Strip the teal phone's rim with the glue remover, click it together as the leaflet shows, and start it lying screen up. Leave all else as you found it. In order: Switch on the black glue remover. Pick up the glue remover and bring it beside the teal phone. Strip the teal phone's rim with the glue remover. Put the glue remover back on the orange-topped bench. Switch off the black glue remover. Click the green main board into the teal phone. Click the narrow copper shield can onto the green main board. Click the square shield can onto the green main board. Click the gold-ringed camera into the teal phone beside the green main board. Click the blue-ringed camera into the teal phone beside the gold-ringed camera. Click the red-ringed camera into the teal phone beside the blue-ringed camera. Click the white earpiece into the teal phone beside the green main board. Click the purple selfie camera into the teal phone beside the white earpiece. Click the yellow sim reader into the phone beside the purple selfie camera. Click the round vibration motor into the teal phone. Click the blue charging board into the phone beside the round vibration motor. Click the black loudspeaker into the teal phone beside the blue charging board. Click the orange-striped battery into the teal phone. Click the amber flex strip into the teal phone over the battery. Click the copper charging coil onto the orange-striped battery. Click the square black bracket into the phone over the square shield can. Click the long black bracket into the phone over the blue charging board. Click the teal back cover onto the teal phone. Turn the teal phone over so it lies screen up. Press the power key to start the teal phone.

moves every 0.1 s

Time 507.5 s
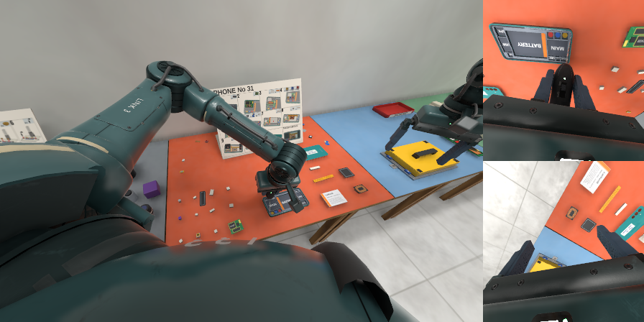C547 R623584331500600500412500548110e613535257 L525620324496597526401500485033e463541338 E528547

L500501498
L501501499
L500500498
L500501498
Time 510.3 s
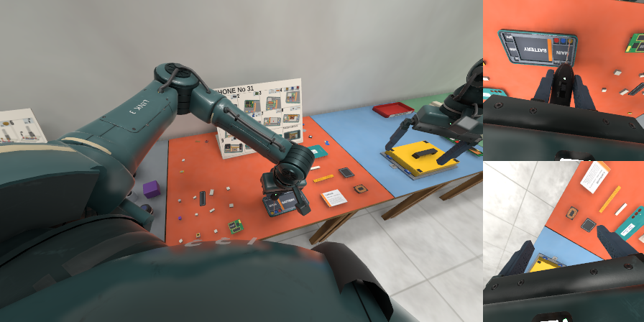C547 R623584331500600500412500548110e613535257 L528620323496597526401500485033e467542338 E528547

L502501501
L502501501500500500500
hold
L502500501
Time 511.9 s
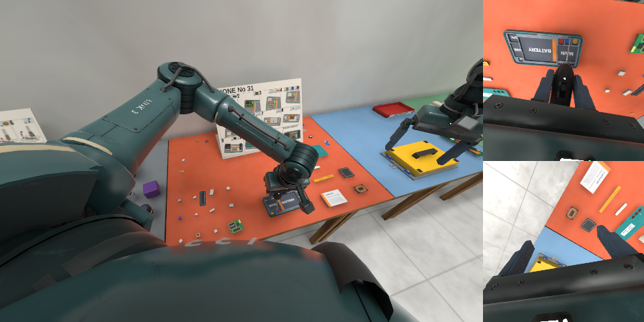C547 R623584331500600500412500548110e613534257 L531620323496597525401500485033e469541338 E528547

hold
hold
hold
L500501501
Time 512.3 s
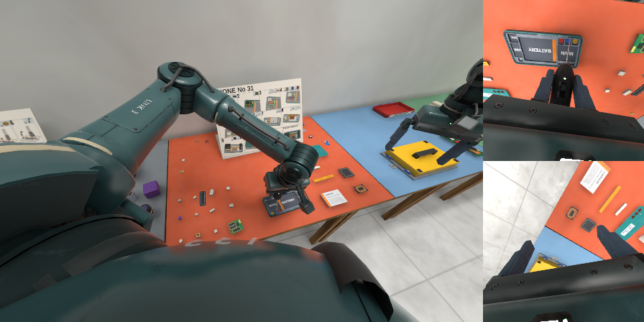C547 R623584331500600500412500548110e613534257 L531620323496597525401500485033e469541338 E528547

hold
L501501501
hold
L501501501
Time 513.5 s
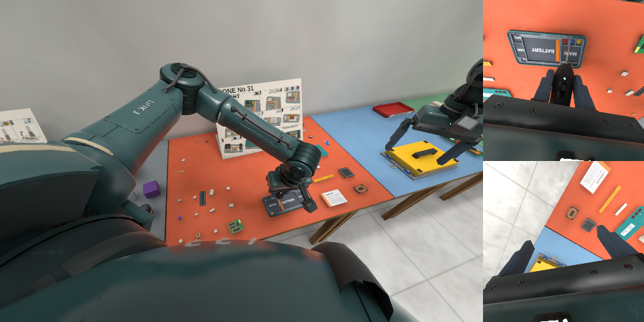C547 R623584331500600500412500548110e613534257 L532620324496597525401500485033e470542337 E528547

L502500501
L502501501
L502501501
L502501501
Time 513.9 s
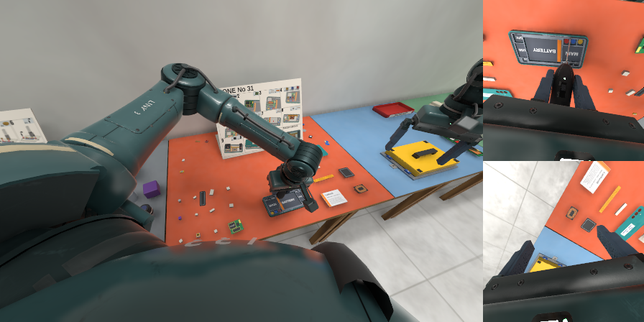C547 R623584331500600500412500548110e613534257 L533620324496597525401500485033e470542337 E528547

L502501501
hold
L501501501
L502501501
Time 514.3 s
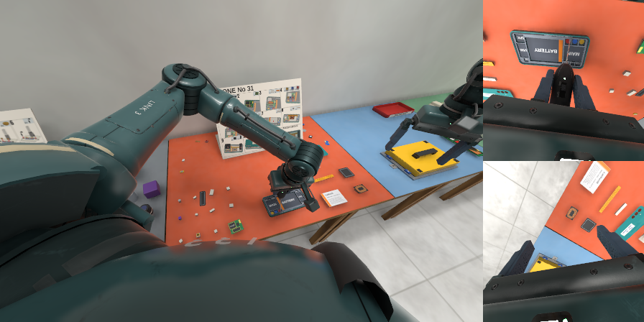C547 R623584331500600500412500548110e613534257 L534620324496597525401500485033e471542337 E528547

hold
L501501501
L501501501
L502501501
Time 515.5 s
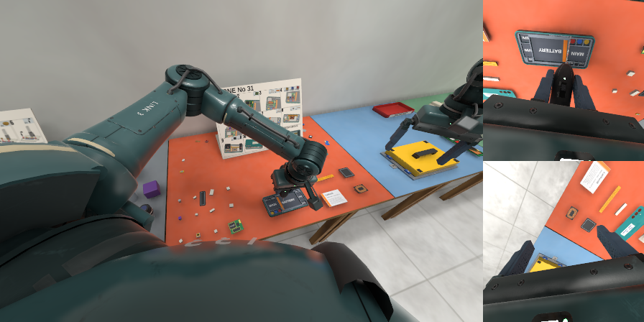C547 R623584331500600500412500548110e613534257 L536620325496597525401500485033e472542337 E528547

L502501501
hold
L502501501
hold
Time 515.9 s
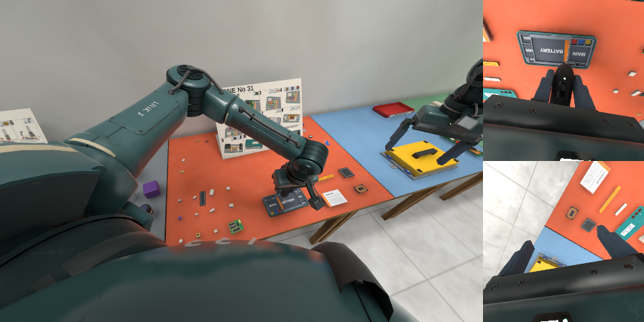C547 R623584331500600500412500548110e613534257 L537620326496597525401500485033e473542337 E528547

L501501501
L501501501
L502501501
hold
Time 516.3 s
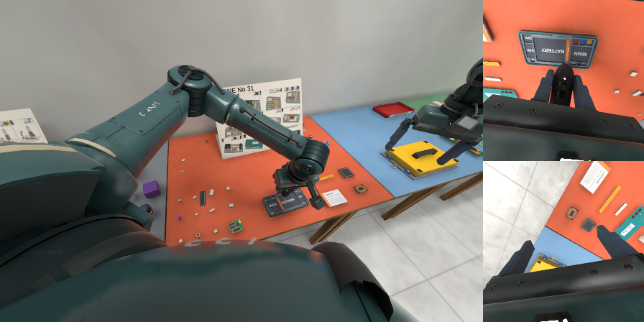C547 R623584331500600500412500548110e613534257 L538620326496597525401500485033e474542336 E528547

L502501500
hold
L502501501
hold
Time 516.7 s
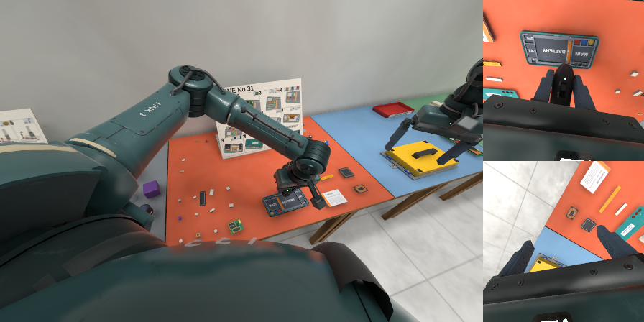C547 R623584331500600500412500548110e613534257 L538620326496597525401500485033e474543336 E528547

L502501501
hold
L502501501
hold
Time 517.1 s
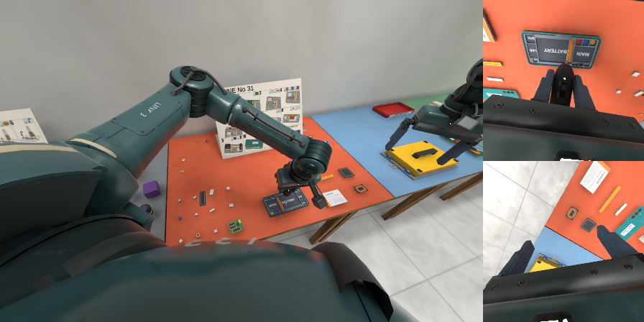C547 R623584331500600500412500548110e613534257 L539620326496597525401500485033e475543336 E528547

hold
hold
hold
hold
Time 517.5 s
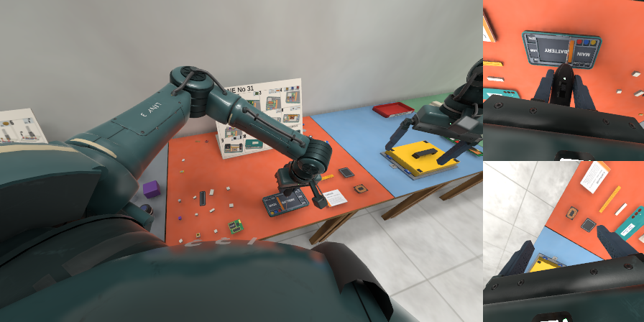C547 R623584331500600500412500548110e613534257 L539620326497597525401500485033e475543336 E528547

hold
L500501500
L501501500
hold
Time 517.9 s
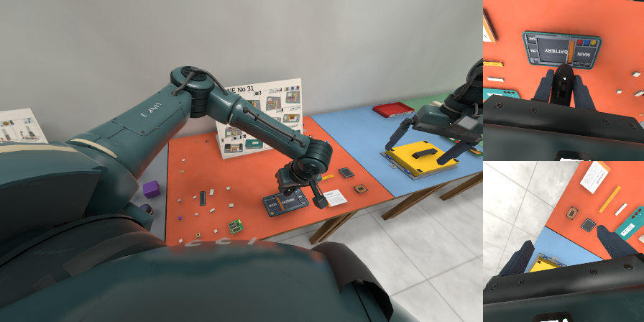C547 R623584331500600500412500548110e613534257 L540620326496597525401500485033e475543336 E528547

L501501500
L502500500
L502501501
L502501501
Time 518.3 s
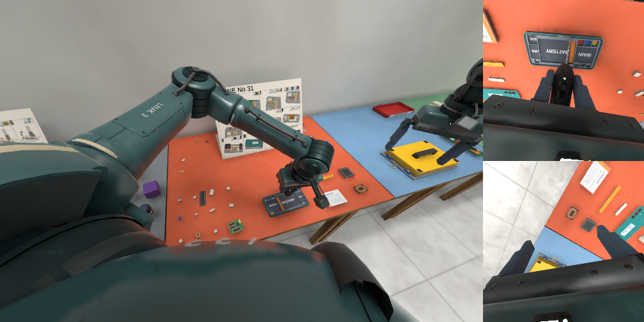C547 R623584331500600500412500548110e613534257 L540620326496597525401500485033e476543336 E528547

L502501501
hold
L502501501
hold
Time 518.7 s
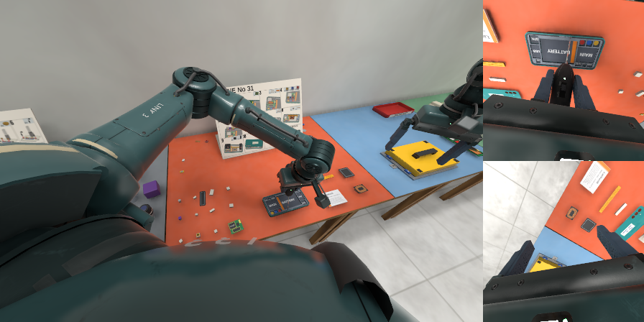C547 R623584331500600500412500548110e613534257 L541620327496597525401500485033e476543336 E528547

L502501501
L502500501
hold
L502501501
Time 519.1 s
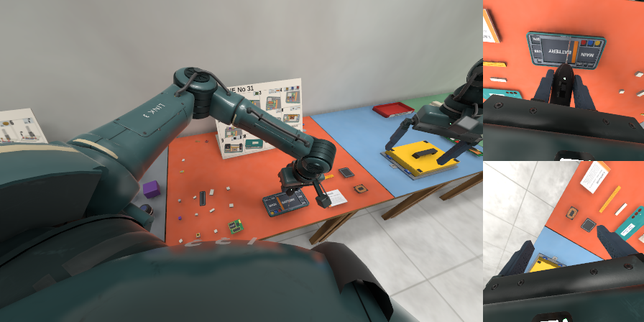C547 R623584331500600500412500548110e613534257 L542620327496597525401500485033e477543335 E528547

L502501501
L502501501
L502501501
hold
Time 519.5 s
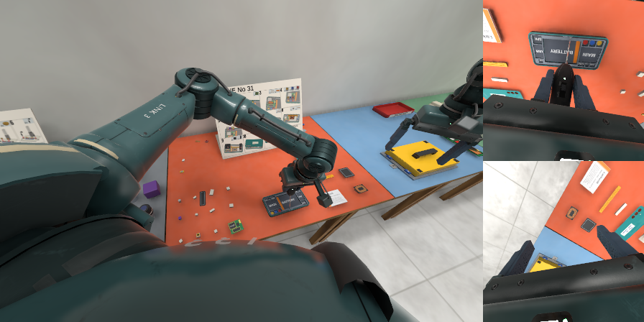C547 R623584331500600500412500548110e613534257 L543620327496597525401500485033e477543335 E528547

L502501500
hold
L502501501
hold
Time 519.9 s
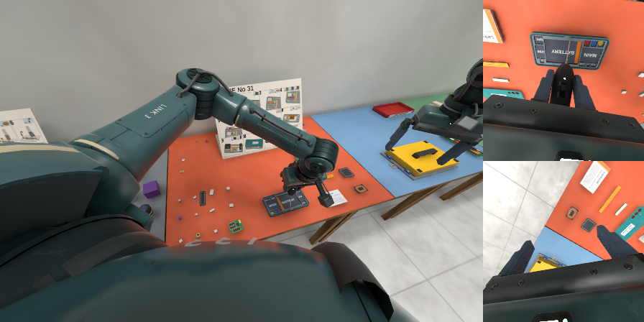C547 R623584331500600500412500548110e613534257 L543620327496597525401500485033e478543335 E528547

L502501501
hold
L502501501
hold
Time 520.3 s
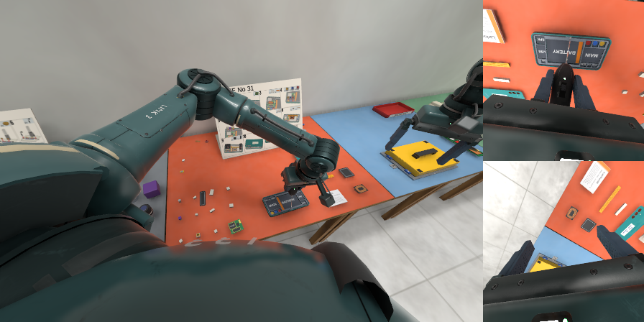C547 R623584331500600500412500548110e613534257 L544620328496597525401500485033e478543335 E528547

hold
hold
hold
hold
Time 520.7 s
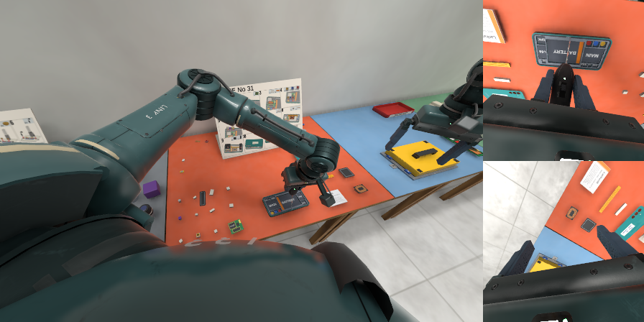C547 R623584331500600500412500548110e613534257 L544620328497597525401500485033e478544335 E528547

hold
hold
L500500501
L501500501
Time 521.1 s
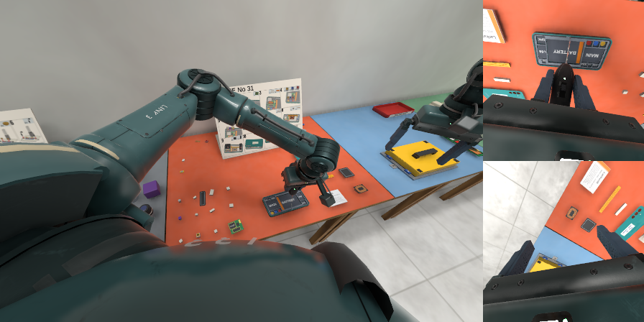C547 R623584331500600500412500548110e613534257 L544620328496597525401500485033e478544335 E528547

L502500501
hold
L502501501
L502501501
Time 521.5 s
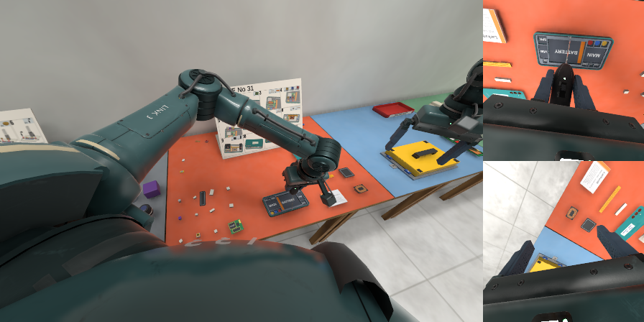C547 R623584331500600500412500548110e613534257 L545620328496597525401500485033e479544335 E528547

L502500501
hold
L502501501
hold
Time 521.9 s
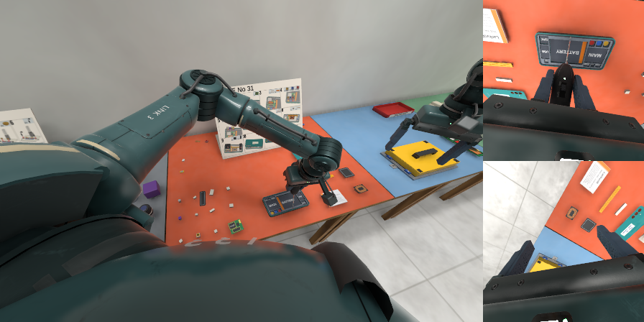C547 R623584331500600500412500548110e613534257 L546620328496597525401500485033e480544334 E528547

L502501501
hold
L502500501
hold
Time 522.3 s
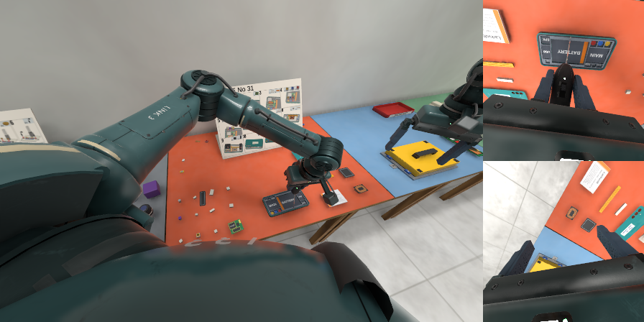C547 R623584331500600500412500548110e613534257 L546620329496597525401500485033e480544334 E528547

L502501501
hold
L502501501e503497499
hold
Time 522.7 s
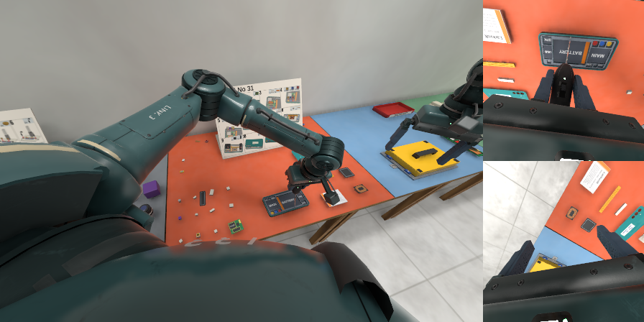C547 R623584331500600500412500548110e614534257 L547620329496597525401500485033e481544334 E528547

L502500501
hold
L502500500
L502500500
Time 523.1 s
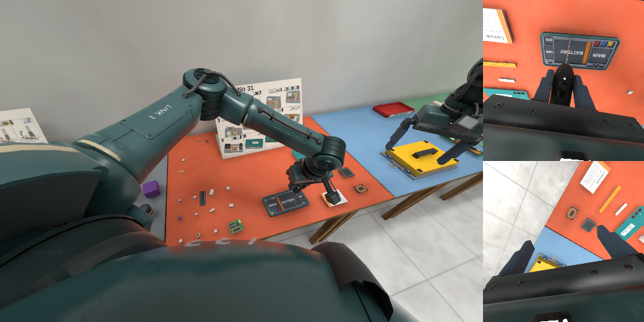C547 R623584331500600500412500548110e613534257 L548619329496597525401500485033e482543334 E528547

L502501501
hold
L501501501
hold
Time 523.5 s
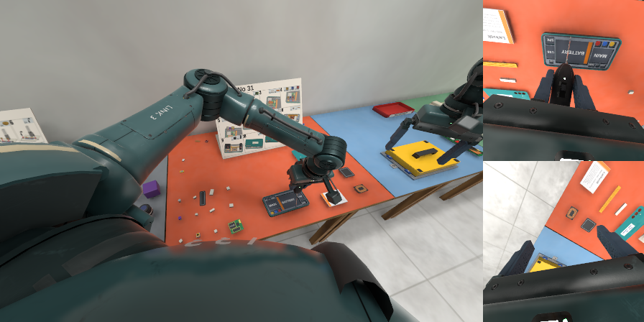C547 R623584331500600500412500548110e613534257 L549620329496597525401500485033e482543334 E528547

hold
hold
hold
hold
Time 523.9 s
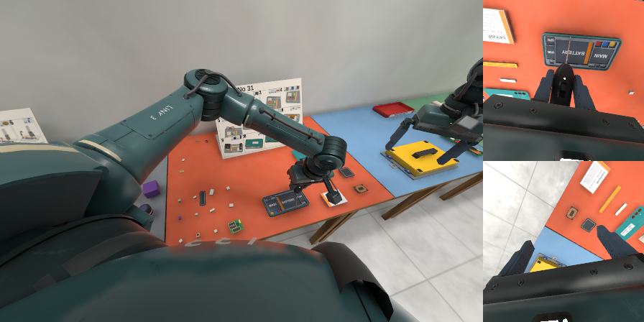C547 R623584331500600500412500548110e613534257 L549620329497597525401500485033e482543334 E528547

hold
hold
hold
hold
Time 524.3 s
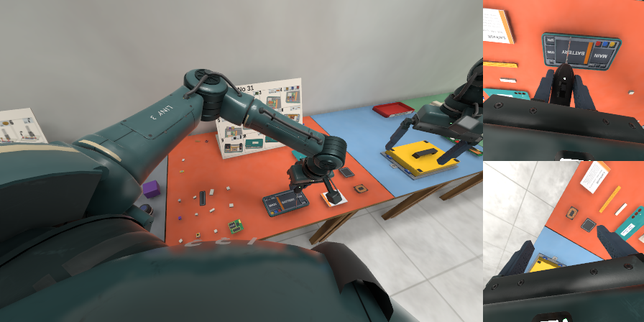C547 R623584331500600500412500548110e613534257 L549620329497597525401500485033e482543334 E528547

hold
hold
hold
hold
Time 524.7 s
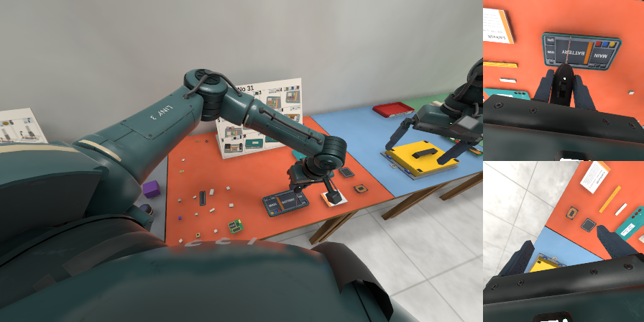C547 R623584331500600500412500548110e613534257 L549620329497597525401500485033e482543334 E528547

hold
hold
hold
hold
